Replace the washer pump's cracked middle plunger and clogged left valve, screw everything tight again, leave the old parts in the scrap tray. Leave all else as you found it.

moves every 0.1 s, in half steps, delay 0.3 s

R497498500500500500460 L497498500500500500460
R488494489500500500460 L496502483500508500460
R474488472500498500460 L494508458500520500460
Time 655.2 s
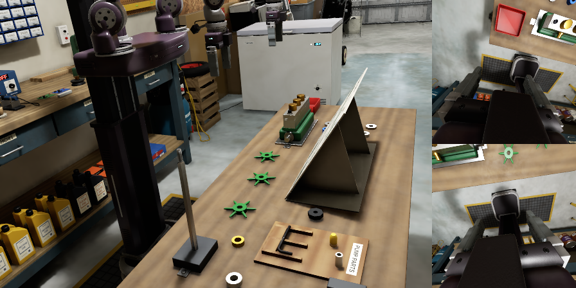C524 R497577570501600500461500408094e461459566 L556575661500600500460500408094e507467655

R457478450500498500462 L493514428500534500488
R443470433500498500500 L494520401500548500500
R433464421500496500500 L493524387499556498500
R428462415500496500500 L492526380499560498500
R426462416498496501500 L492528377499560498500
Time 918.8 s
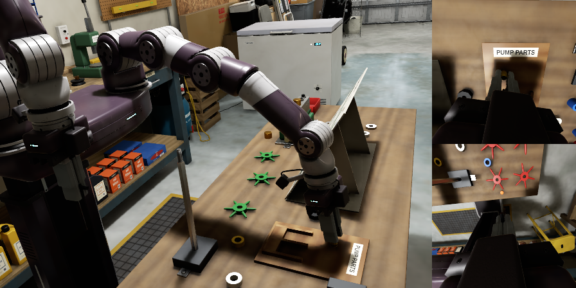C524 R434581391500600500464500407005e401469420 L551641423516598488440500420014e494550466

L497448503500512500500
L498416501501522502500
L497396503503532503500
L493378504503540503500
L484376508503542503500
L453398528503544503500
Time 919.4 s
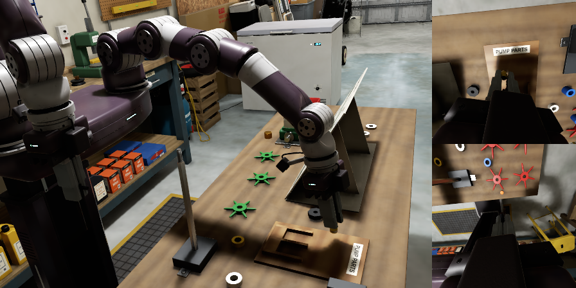C524 R434581390500600500464500407005e401469420 L551629422515598487431501428014e495540466

L420430550503544503500
L398462565501544502500
L388486571501544504500
L385498574501544504500
L388500571500542503500
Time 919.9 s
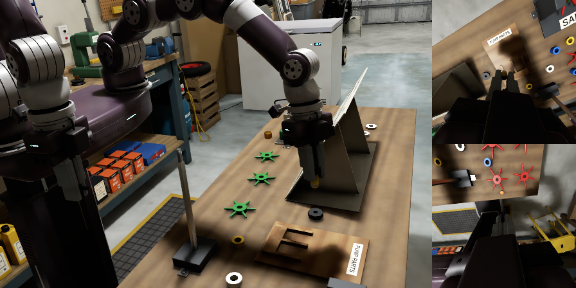C524 R434581390500600500464500407005e401469420 L540604429508598484409501459014e490511472

L389500570498542501500
L395500565498540501500
L415500554500532503500
L436500542501524502500
L459500526500516500500
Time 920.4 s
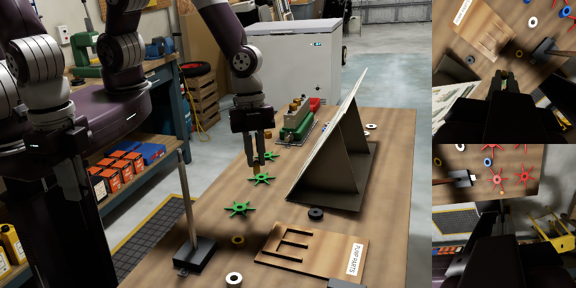C524 R434581391500600500464500407005e401469419 L511603448501598481400501497014e477492482

L476500515498510501500
L488498507
hold
hold
hold
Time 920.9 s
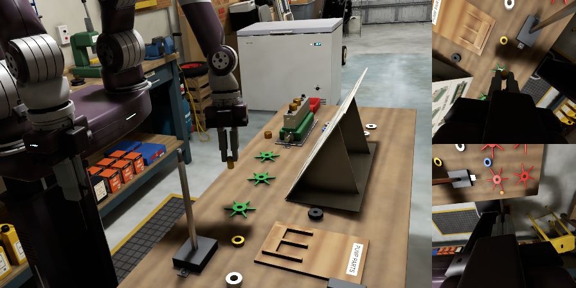C524 R433581391500600500464500407005e401469419 L498604455497598480401500514014e470488487

B500501500
B500506500
B500513500
B500520500
B500527500
L501500507500500500500 B500534499
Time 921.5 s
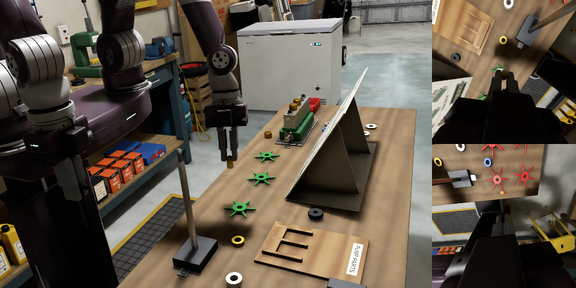C524 R434581391500600500464500407005e401469420 L499603456497598480401500514014e471487489

B501540499
B501545500
B500551500
B500556499
B500561499
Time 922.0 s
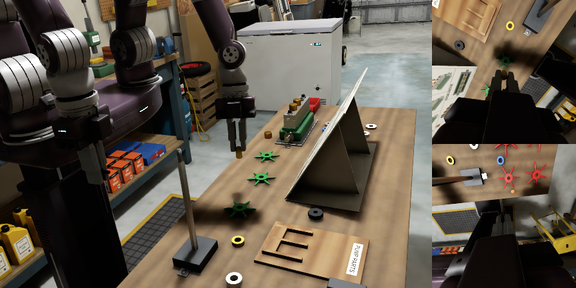C524 R440581405500600500463500407005e408469434 L505604470497598481401500514014e478487502

B500564500
B501567500
B501569499
L500498500 B500572499
B500574499
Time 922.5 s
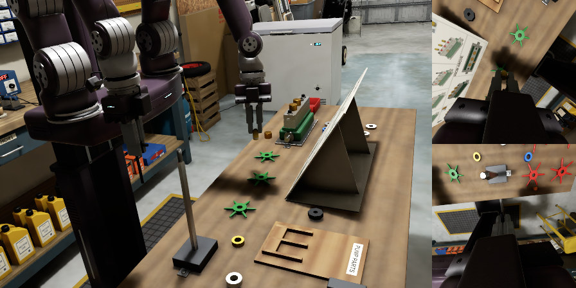C524 R454581433500600500463500407005e421469462 L519604497497598481401500514014e491487530

B501574500
B501574500
B500572499
B500571499
B501569499
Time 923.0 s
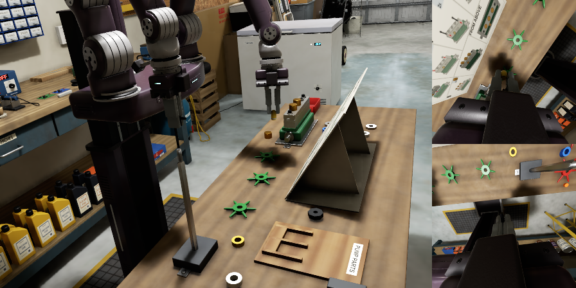C524 R471581467500600500463500407005e438469496 L536603532497598481401500514014e508487564

B501567500
B500563500
B500560499
B501555499
B501550500
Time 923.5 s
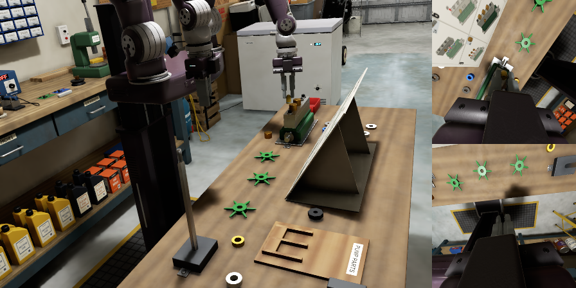C524 R488581501500600500463500407005e455469530 L553603565497598480401500515014e525487597

B500544500
B500538500
B500532500
B500525500
B500519499
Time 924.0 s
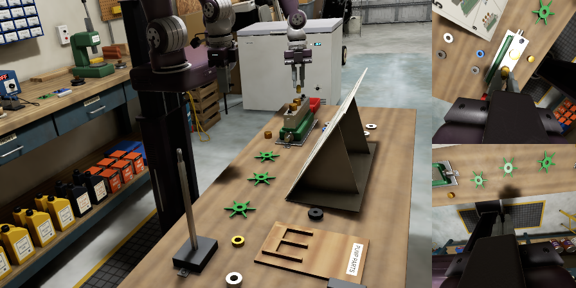C524 R501581527500600500463500407005e468469555 L566604591497598480401500515014e538487623

B500512499
hold
hold
hold
L492516499500502500500
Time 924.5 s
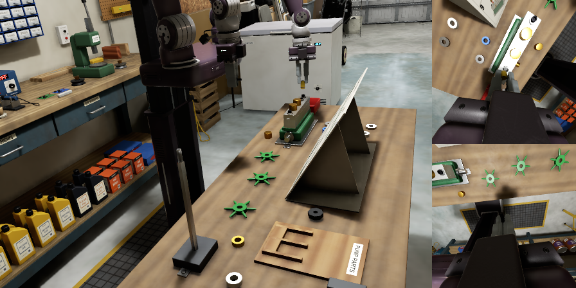C524 R506581538500600500463500407005e473469567 L571603602497598480401500515014e543487634

L487532503
L488528504499502498500
L493516504500502497500
L494506502
hold
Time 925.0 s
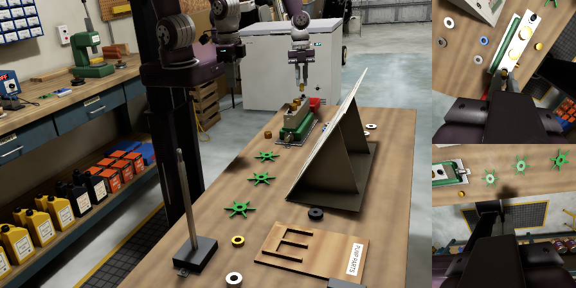C524 R505581537500600500463500407005e473469567 L570607601496598481401499516014e544490633

L498500501
hold
hold
hold
hold
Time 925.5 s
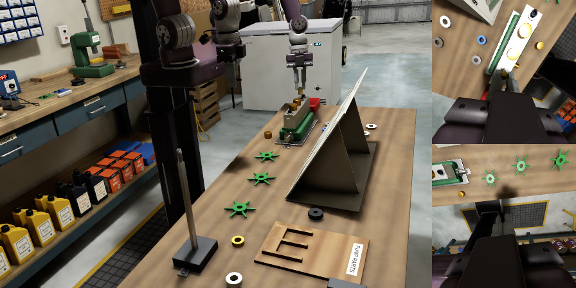C524 R506581537500600500463500407005e473469567 L569609602497598481401501517014e544491632

L500500503
L502502506
L501506507
L499508506
L500510503
L498508501
L497508500
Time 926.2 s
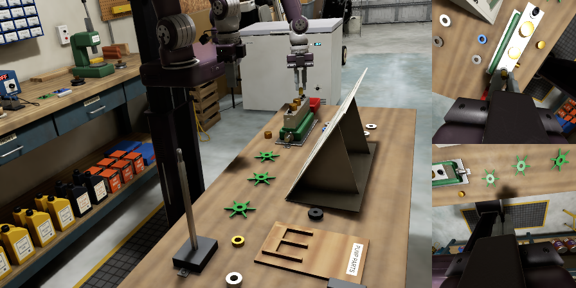C524 R506581537500600500463500407005e473469567 L569610603497598481401500517014e545492632

L498508501
L498510501
L498510501
L500508500
L500508500
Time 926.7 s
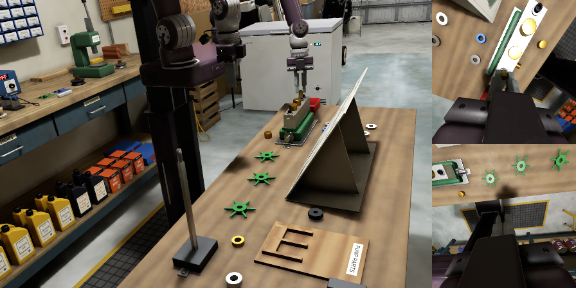C524 R506581537500600500463500407005e473469567 L569613603497598481401500517014e546494632

L498510501
L498510501
L498508501
L498508501
L498508501
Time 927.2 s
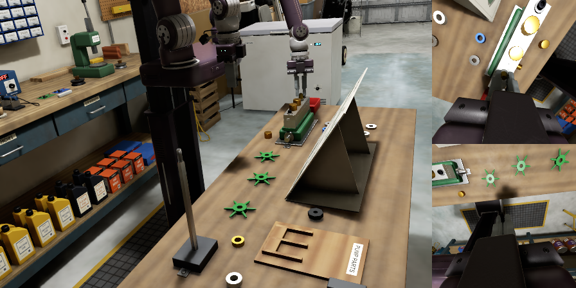C524 R506581537500600500463500407005e473469567 L569616603497598481401501517014e547496631

L498510501
L498498501
hold
hold
hold
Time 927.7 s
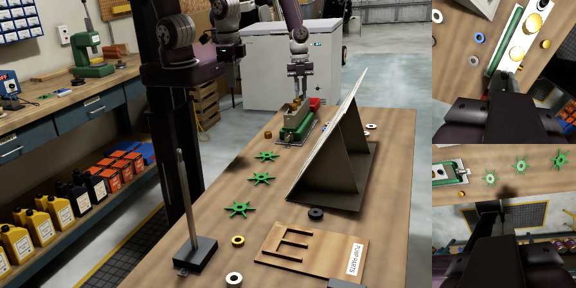C524 R505581537500600500463500407005e473469567 L569618603497598481401501517014e547498631

hold
hold
L500498503500500500511
hold
hold
hold
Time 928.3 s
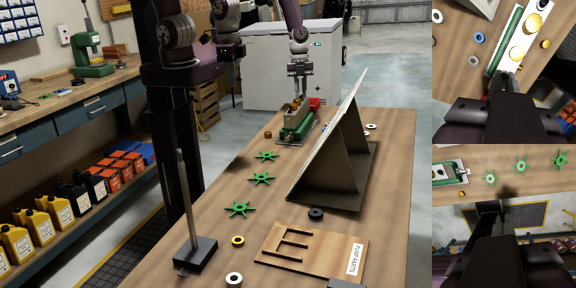C524 R506581537500600500463500407005e473469567 L569618603497598481401501517014e547498631

L498496501
L498480501
L496466501503494503518
L479466494511468514500
L461474488521440522500
L444486479528414521500
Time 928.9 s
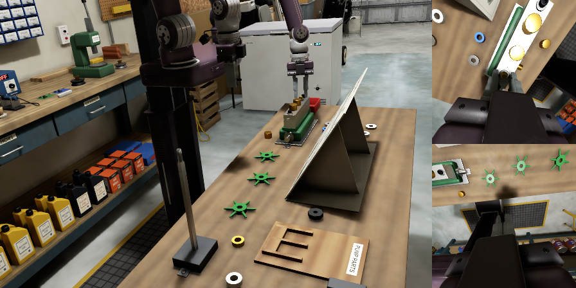C524 R506581537500600500463500407005e473469567 L570616603497598481401500517025e547497631

L433496472531398516500
L429500467528394506500
L429500467523392499500
L431500466518390493500
L432504465512390490500
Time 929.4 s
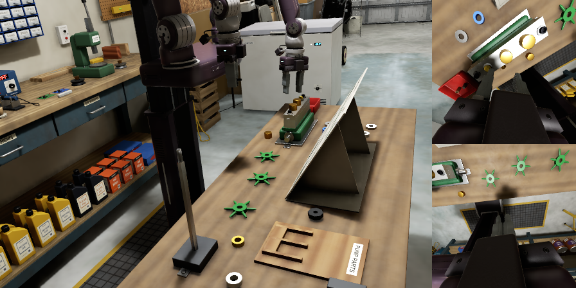C524 R506581537500600500463500407005e473469567 L559611598490599495410489457043e544490622

L434514466507392489500
L441528468505392491500
L455548477506390492500
L473564486506390495500
L486570496502394496500
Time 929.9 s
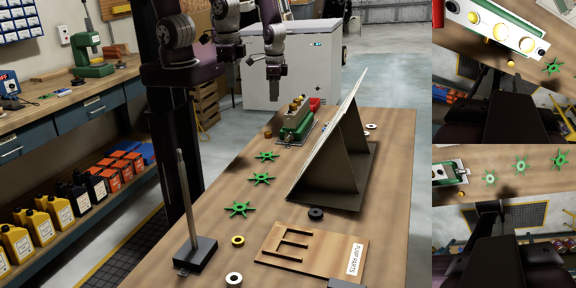C524 R505581537500600500463500407005e473469567 L541612589497600504488503401043e531490610

L497568500498402494500
L501552502493426495500
L500536500489450496500
L500520500491472495500
L500508500495486497500
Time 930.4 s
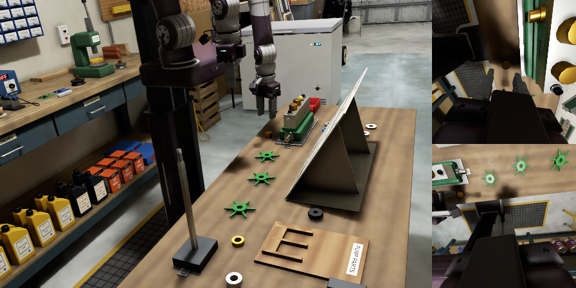C524 R506581537500600500463500407005e473469567 L534629585498600506575506435043e529504599

hold
L500500503
hold
hold
hold
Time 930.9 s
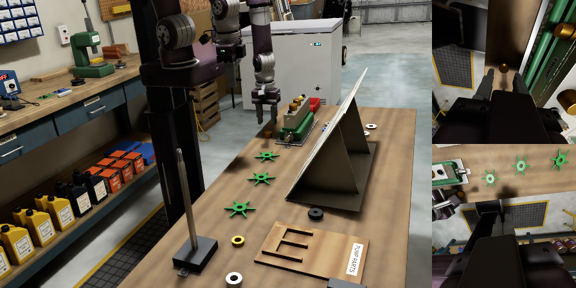C524 R505581537500600500463500407005e473469567 L534634585500600500590500456043e530508598

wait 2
L498520501
L498540501
L500544503499498498500
L500536503
L500524503
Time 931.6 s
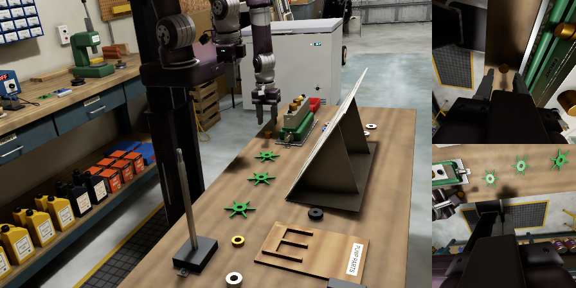C524 R505581537500600500463500407005e473469567 L534636585500600500590500456043e530509597

L498514501
L498506501e499508506
Re500500500
L500498503
L500498500500500500460
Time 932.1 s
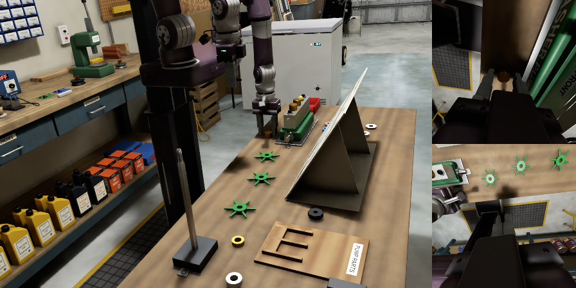C524 R506581537500600500463500407005e473469567 L534645585500600500590500457043e531518594

L500500503500500500460
L501498502500500500471
L500498503
hold
L498498501
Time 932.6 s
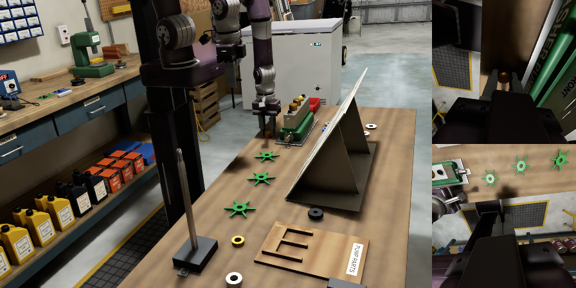C524 R506581537500600500463500407005e473469567 L534645585500600500590500457028e531518594

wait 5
L501498502
hold
L500498503
hold
L500498503
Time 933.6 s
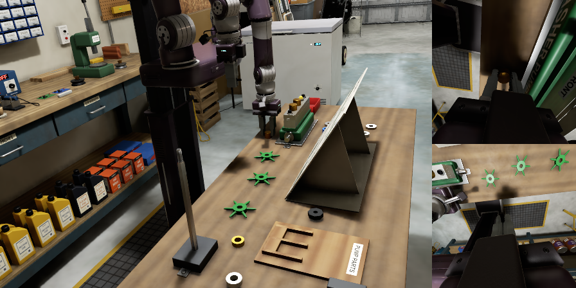C524 R506581537500600500463500407005e473469567 L534645585500600500590500457028e531518594

L500496503
L500478503500496500500
L500456503500488500500
L500428503500476500500
L498408504500466500500
L498392504500458500500
L502386506501452502500
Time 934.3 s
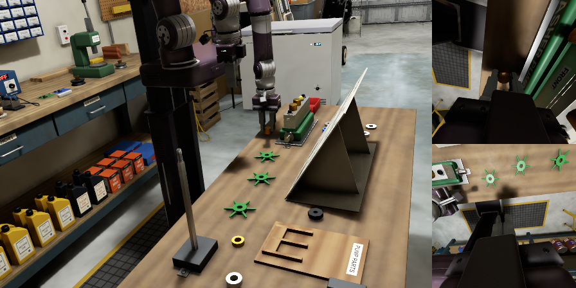C524 R506581537500600500463500407005e473469567 L534638585500600500593500463028e530514596

L527398517501452502500
L557420531503452500500
L582456544503452500500
L601482551503452500500
L603494553502454499500
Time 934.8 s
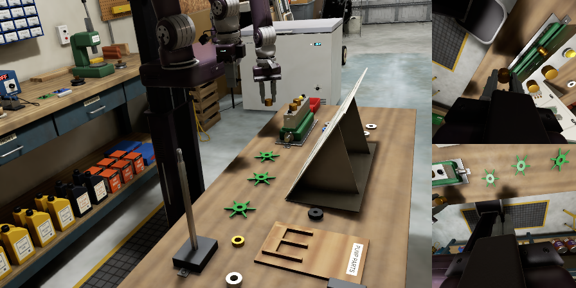C524 R505581537500600500463500407005e473469567 L538611587500600499600500502028e528490609

L595496549502458499500
L574498540502466499500
L554498531502474499500
L534496519500484497500
L517498512500492497500
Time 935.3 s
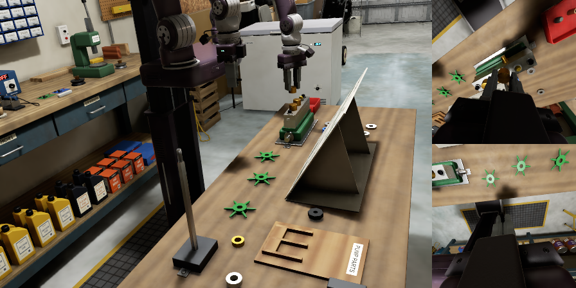C524 R506581537500600500463500407005e473469567 L563607599499600499591501542028e541486621

L507498505
hold
hold
hold
hold
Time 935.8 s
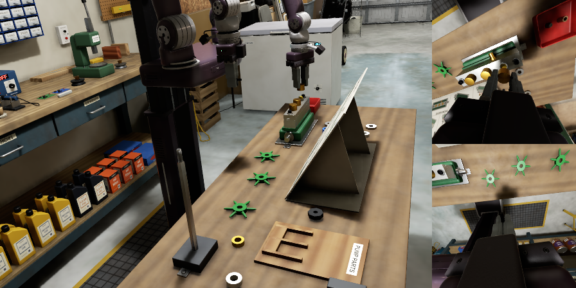C524 R506581537500600500463500407005e473469567 L570607603500600499586500551028e546487624

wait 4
L498500501
hold
hold
hold
L497512500
L497526500
L498532501
L498528501
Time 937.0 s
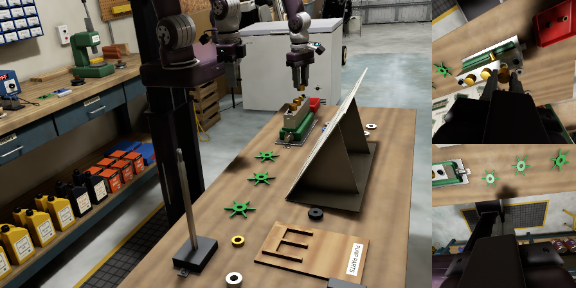C524 R506581537500600500463500407005e473469567 L570607603500600500586500551028e546487624

L498520501
L498514501
L498510501
L498506501500502500500
L498506504500512500500
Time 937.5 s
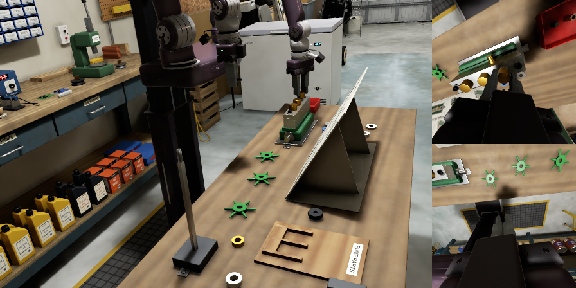C524 R506581537500600500463500407005e473469567 L569615602500600500586500551028e549492621

L498506504500530500500
L497502503500566500500
L498500501500598500500
L498500501500612500500
L498500501500616500500
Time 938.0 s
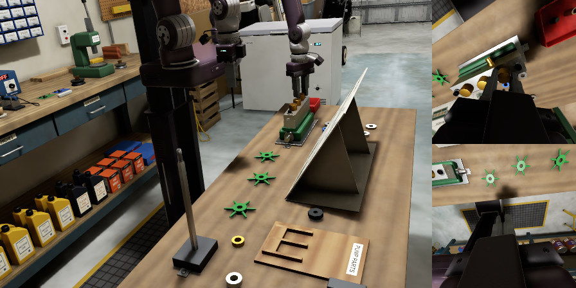C524 R506581537500600500463500407005e473469567 L569616603500600500591500542028e550494620

L498500501500616500500
L498500501500618500500
L498500501500616500500
L498500501500616500500
Re500502500 L498500501500616500500e505500493
